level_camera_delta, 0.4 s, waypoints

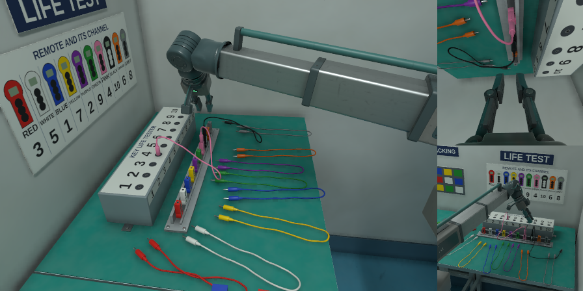R -57 369 816, 12 85 51, -97 0 23, 20. Base. Camera 538, -2 53 85, 100 4 0

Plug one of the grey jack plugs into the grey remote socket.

R570477562448559527500 B500500500
